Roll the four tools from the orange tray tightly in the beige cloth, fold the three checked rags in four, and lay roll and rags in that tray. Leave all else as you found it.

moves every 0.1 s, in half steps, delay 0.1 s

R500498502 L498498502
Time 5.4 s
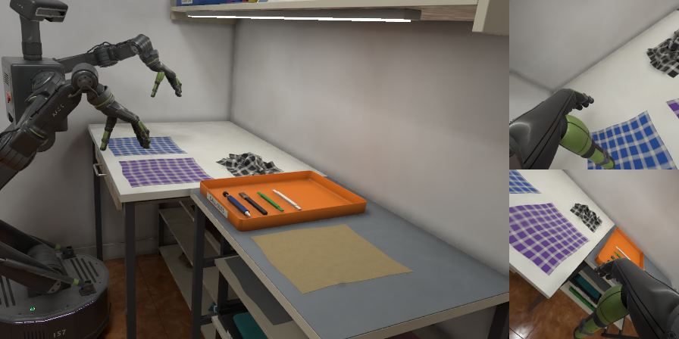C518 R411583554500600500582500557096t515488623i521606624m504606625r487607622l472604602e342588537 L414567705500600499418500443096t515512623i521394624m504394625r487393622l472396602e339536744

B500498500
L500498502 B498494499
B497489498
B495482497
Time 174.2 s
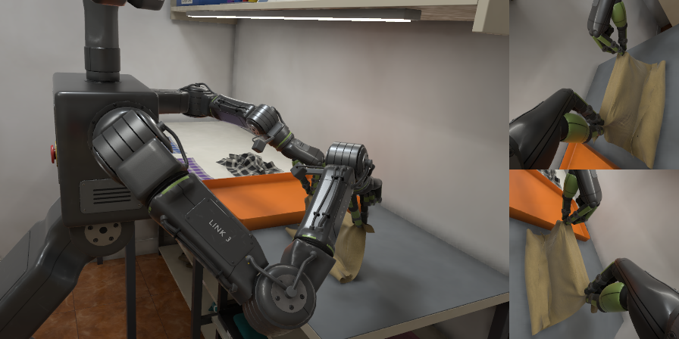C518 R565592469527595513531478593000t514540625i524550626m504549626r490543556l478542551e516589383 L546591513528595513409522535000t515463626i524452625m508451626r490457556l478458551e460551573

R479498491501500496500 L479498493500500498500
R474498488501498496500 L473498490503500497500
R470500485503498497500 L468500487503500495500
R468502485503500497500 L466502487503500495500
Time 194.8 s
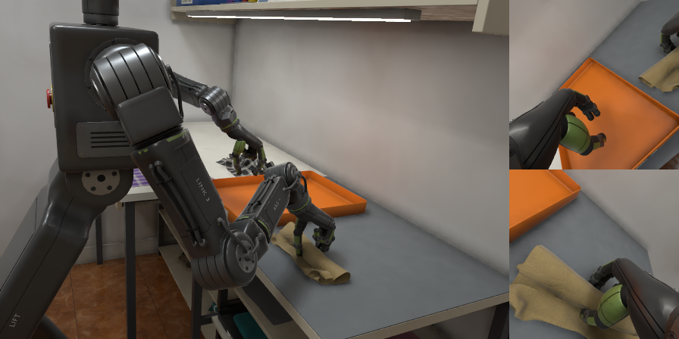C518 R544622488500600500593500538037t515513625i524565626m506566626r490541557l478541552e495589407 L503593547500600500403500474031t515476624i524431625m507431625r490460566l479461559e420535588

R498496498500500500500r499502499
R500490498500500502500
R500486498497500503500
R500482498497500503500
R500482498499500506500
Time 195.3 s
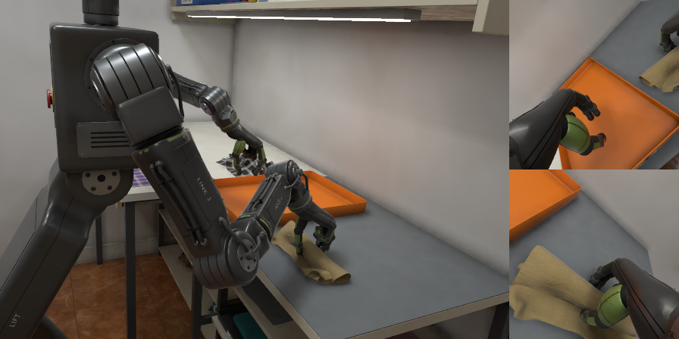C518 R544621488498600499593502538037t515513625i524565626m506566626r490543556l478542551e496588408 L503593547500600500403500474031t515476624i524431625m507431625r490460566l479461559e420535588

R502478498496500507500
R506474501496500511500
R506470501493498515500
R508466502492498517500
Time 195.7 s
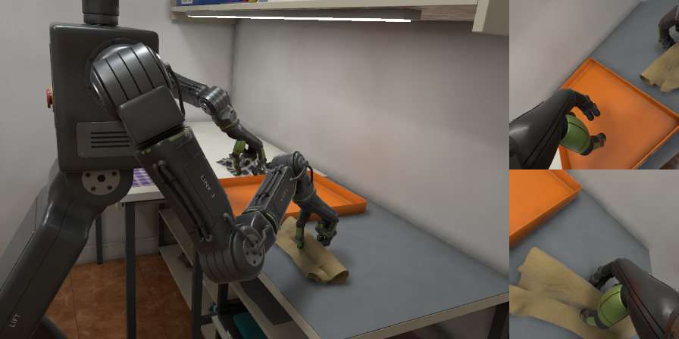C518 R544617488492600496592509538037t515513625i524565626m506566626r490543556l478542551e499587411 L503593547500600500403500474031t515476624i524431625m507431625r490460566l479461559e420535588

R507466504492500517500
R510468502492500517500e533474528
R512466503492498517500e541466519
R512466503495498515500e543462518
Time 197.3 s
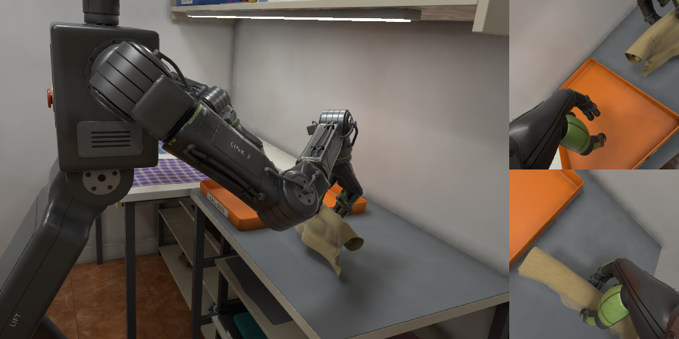C518 R551599491462591482583542537037t515513625i524565626m506566626r490543556l478542551e519566423 L503593547500600500403500474031t515476624i524431625m507431625r490460566l479461559e420535588

hold
hold
hold
hold
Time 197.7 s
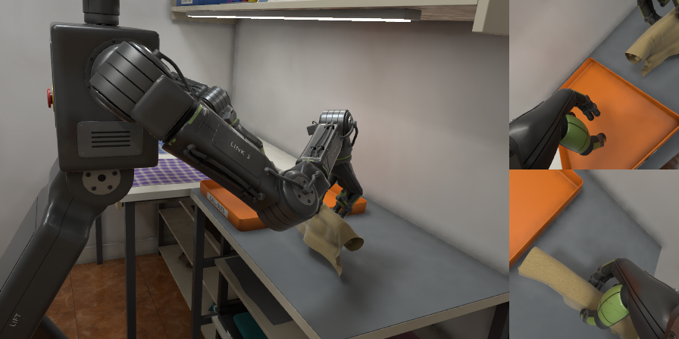C518 R551599491462591482583542537037t515513625i524565626m506566626r490543556l478542551e519566423 L503593547500600500403500474031t515476624i524431625m507431625r490460566l479461559e420535588

hold
hold
hold
hold
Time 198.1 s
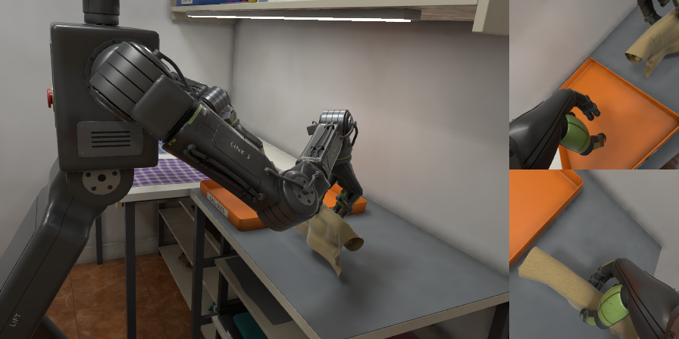C518 R551599491462591482583542537037t515513625i524565626m506566626r490543556l478542551e519566423 L503593547500600500403500474031t515476624i524431625m507431625r490460566l479461559e420535588

hold
hold
hold
hold
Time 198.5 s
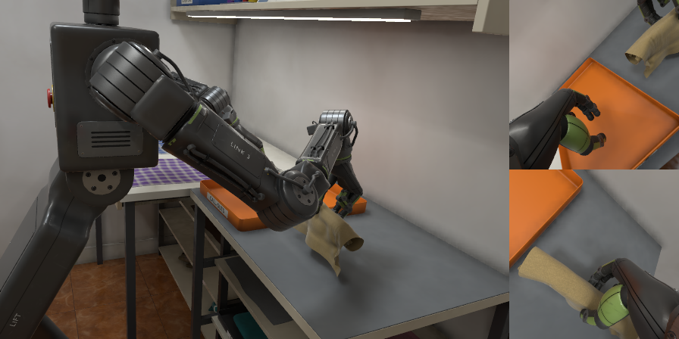C518 R551599491462591482583542537037t515513625i524565626m506566626r490543556l478542551e519566423 L503593547500600500403500474031t515476624i524431625m507431625r490460566l479461559e420535588

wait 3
R500502498499500504500
R504506499496498507500
R512512503496498511500e511480517
R513520505495500515500e516472520
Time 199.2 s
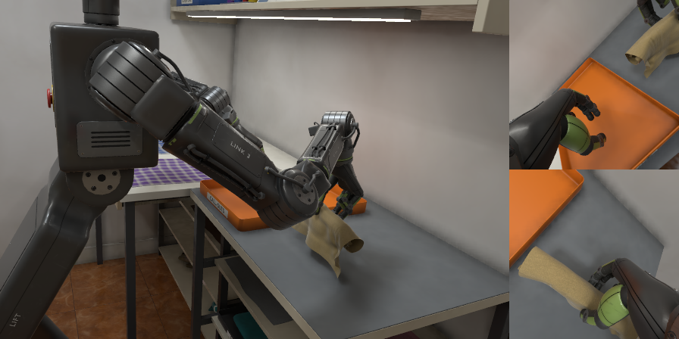C518 R551600491460590481582544537037t515513625i524565626m506566626r490543556l478542551e520565424 L503593547500600500403500474031t515476624i524431625m507431625r490460566l479461559e420535588

R510522502494500517500e514472519
R502520498495498515500e509480516
R491516492496500511500e505490507
R484516488496500507500e503498497
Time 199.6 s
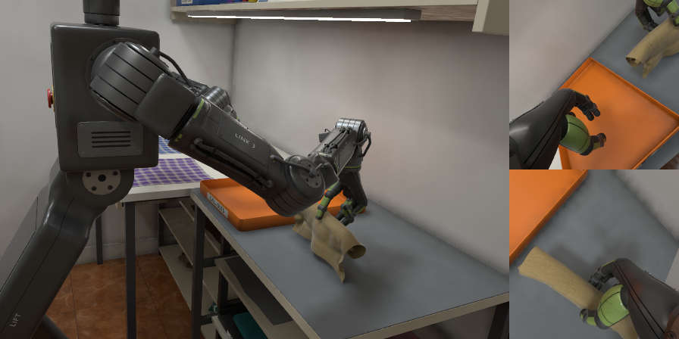C518 R553605492449583476575556536037t515513625i524565626m506566626r490543556l478542551e523560427 L503593547500600500403500474031t515476624i524431625m507431625r490460566l479461559e420535588

R478516487497500505500e503500488
R478516487499500506500e505500487
R476514487499500506500e501504486
R476514487e496510489
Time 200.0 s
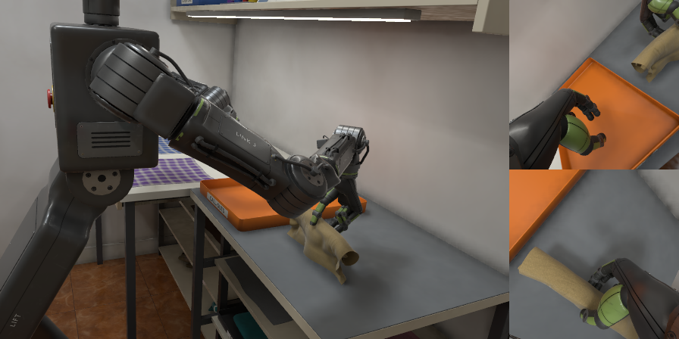C518 R549609490446580474572560534037t515513625i524565626m506566626r490543556l478542551e523560425 L503593547500600500403500474031t515476624i524431625m507431625r490460566l479461559e420535588

R476514487497500503500
R476514487
R476514487500500502500
R476514487500500502500
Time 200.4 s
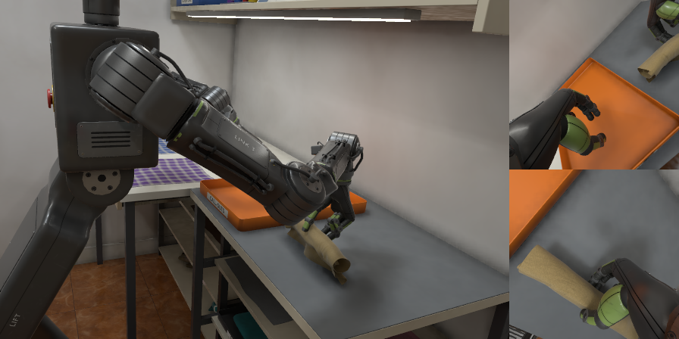C518 R544612487444578473571563533037t515513625i524565626m506566626r490543556l478542551e522563422 L503593547500600500403500474031t515476624i524431625m507431625r490460566l479461559e420535588

R476514487
R476512489500500502500
R476510489500500502500
R478510489
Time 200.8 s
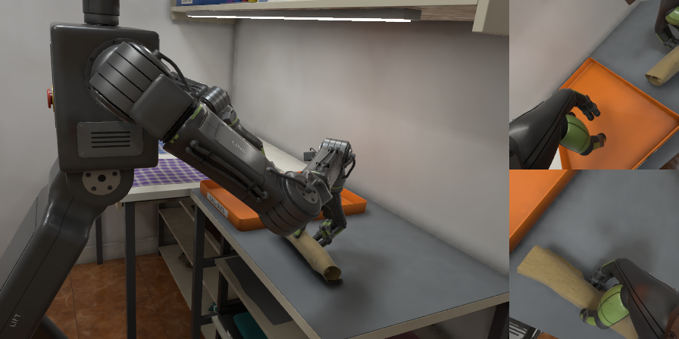C518 R538616485442577473570564533037t515513625i524565626m506566626r490543556l478542551e520567418 L503593547500600500403500474031t515476624i524431625m507431625r490460566l479461559e420535588

R480510488
R482510488
R486506491
R491502496
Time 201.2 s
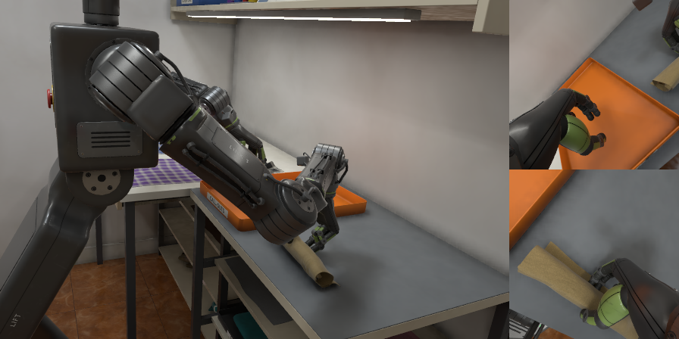C518 R535618483442577473570564533037t515513625i524565626m506566626r490543556l478542551e518569416 L503593547500600500403500474031t515476624i524431625m507431625r490460566l479461559e420535588

R495500497
hold
hold
hold
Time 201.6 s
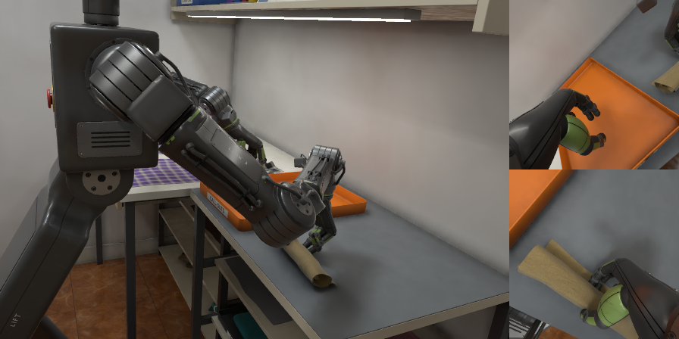C518 R533619483442577473569564533037t515513625i524565626m506566626r490543556l478542551e518570415 L503593547500600500403500474031t515476624i524431625m507431625r490460566l479461559e420535588

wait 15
R500496498500500498500
R500496498503500497500t501510499i499498499m500498498r500499502l501499501
R500494500503500495500t500502500i500510500m500509499r501497503l501499503
R502492500504500493500t500496500i500514500m500518499r500498508l501497506
R502490498504500491500t500493500i500516500m500518500r500499505l501498507
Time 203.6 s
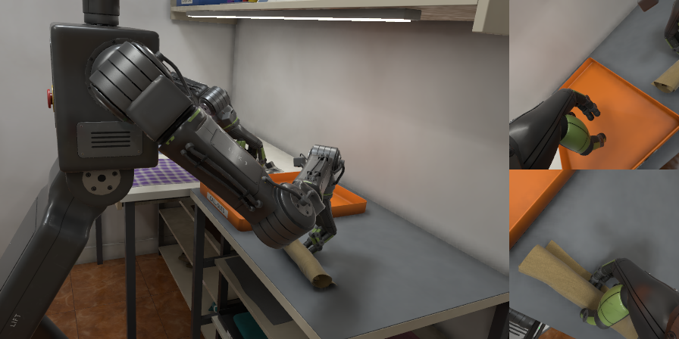C518 R534618483444579474571562534038t515515624i524568626m506568626r490542557l478541552e518570414 L503593547500600500403500474031t515476624i524431625m507431625r490460566l479461559e420535588

R502492498504500489500i499513500m500512500r500500504
R502492500508500483500i500507500m500504500r500500502l500500503
R504488501511500480500t500499500r500500502
R504488501511500476500r500500502
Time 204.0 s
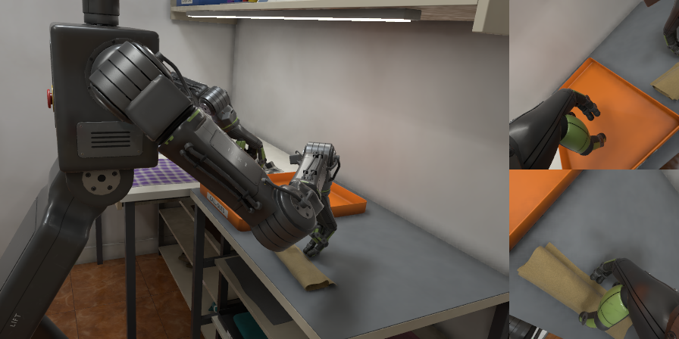C518 R535617484453586478577552537062t515508624i524585626m506586625r490540564l479539559e517570410 L503593547500600500403500474031t515476624i524431625m507431625r490460566l479461559e420535588

R502488500511500476500r500500502
R502488500512498474500
R502488498512498472500
R500488498515500470500
